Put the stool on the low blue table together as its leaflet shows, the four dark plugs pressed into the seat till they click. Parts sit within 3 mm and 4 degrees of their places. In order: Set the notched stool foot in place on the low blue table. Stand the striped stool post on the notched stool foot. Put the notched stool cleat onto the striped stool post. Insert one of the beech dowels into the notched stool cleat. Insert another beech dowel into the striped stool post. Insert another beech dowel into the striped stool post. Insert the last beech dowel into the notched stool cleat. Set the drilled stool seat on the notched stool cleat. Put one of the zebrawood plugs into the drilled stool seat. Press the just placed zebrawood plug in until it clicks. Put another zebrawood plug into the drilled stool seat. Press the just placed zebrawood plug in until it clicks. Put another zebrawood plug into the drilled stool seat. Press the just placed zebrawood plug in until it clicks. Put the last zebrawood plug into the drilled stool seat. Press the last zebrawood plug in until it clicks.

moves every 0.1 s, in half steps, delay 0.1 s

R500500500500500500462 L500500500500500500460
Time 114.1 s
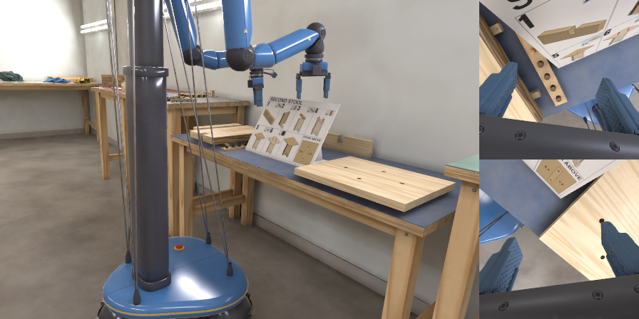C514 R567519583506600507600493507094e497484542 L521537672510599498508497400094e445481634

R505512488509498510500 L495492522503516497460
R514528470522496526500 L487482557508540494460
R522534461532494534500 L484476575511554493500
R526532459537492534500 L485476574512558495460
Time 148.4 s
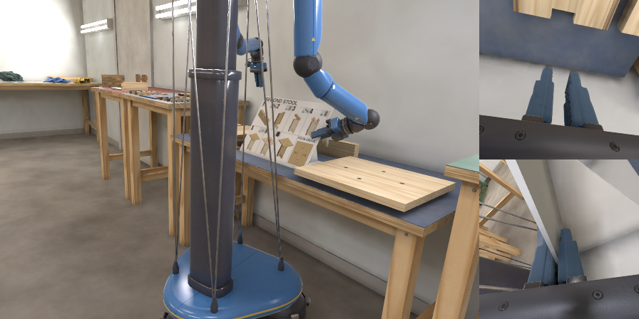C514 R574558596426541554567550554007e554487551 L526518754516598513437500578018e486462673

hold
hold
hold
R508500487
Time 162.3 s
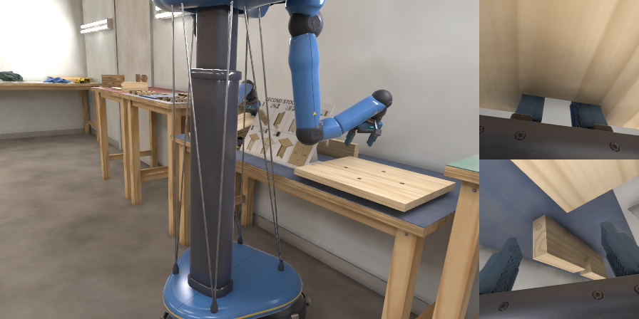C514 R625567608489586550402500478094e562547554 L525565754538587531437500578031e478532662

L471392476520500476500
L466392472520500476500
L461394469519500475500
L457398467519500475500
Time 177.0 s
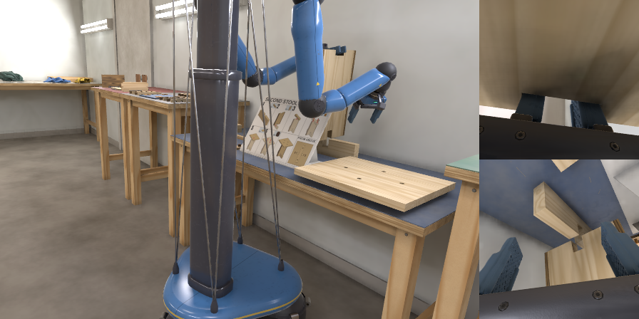C514 R626542608489586550402500478094e562522554 L610468648561479423578496563031e511501648

L509490506501500504500
L509494506501498504500
L509498506499498506500
L504496502
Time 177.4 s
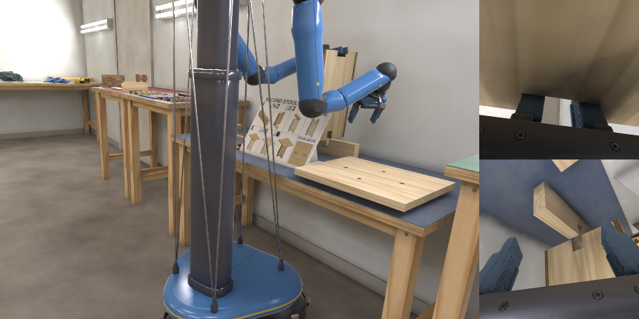C514 R626543608489586550402500478094e562522554 L613470650562479424577500563031e512499649

hold
hold
hold
L495488493
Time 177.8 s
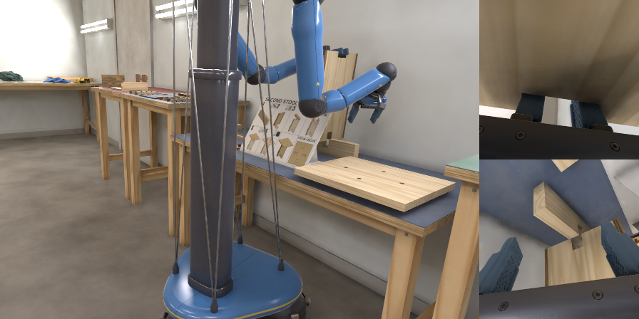C514 R626542608489586550402500478094e562522554 L613470650562479424577500563031e513499649

L495492493
L498504494
L498516494
L497520495
L497516495
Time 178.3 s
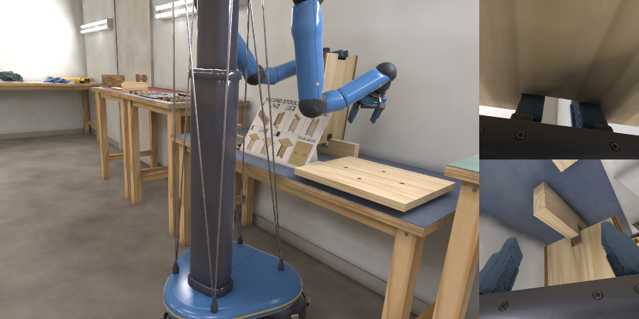C514 R626542608489586550402500478094e562522554 L613474650562479424577500563031e512500649

L497506495
L497498492
L499492488
L502490486
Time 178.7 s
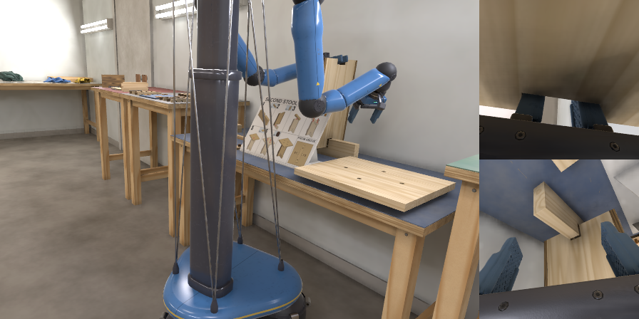C514 R626542608489586550402500478094e562522554 L614478650562479424577500563031e512500648

L504488485
L502488489500500500500
L491490501497500500500
L482492513495500496500
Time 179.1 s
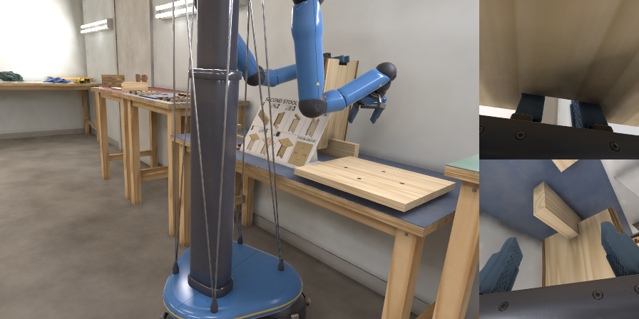C514 R626543608489586550402500478094e562522554 L615478648562479424577500563031e512500648

L480498517495500496500
L483504514496500498500
L489518505
L494528499
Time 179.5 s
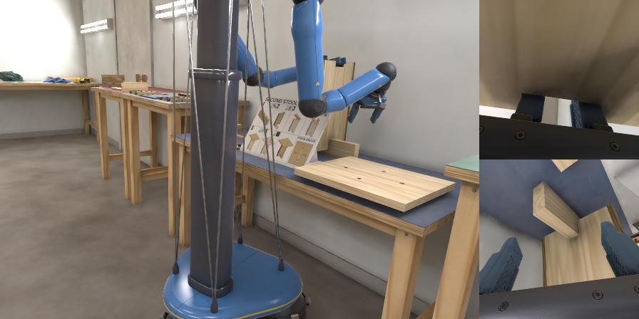C514 R626542608489586550402500478094e562522554 L612480652561474425577500563031e511501649

L495524496
L495514496
L497510495
L497508495
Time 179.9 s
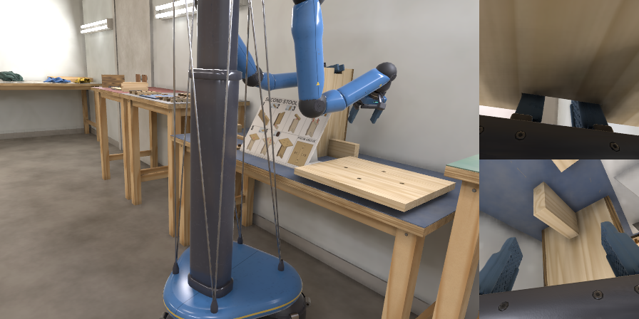C514 R626542608489586550402500478094e562522554 L611488653561473425577500563031e510500649

hold
L497510495
hold
hold
hold
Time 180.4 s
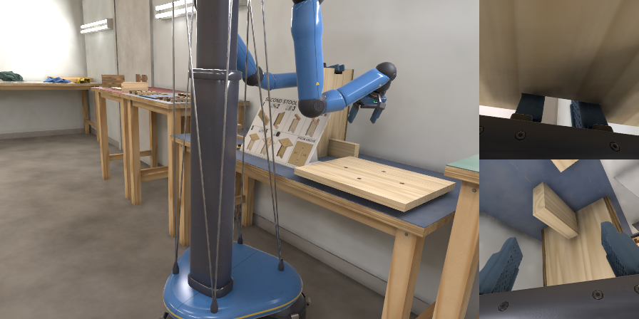C514 R625542608489586550402500478094e562522554 L611488652561474425577500563031e511500649

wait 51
L495510496501502502490
L495510496501502502490
L495510496501500502490
hold
L495508496501500502492
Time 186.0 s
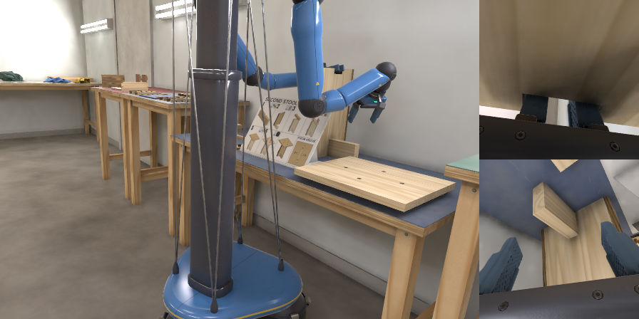C514 R625542608489586550402500478094e562522554 L611488652561474425577500563020e511500649

hold
L497506500
L491504511
L478502528
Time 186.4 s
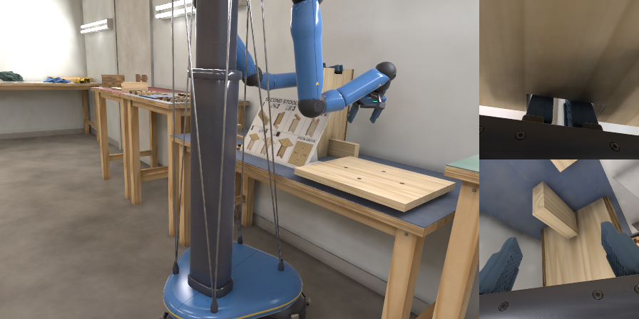C514 R625542607489586550402500478094e562522554 L610489653561475425577500563017e510501649

L463498545
L449496560500500500540
L438506568500496507540
L431522568503492518540
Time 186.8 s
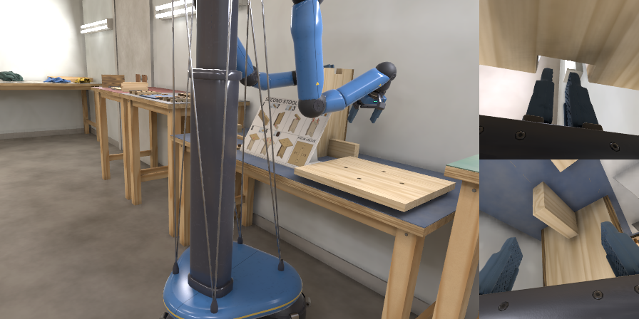C514 R625542607489586550402500478094e562522554 L599489665563476426576502564017e504502654

L421534565504486527540
L413542561504482534540
L406546554505478535539
L401544550506476533500
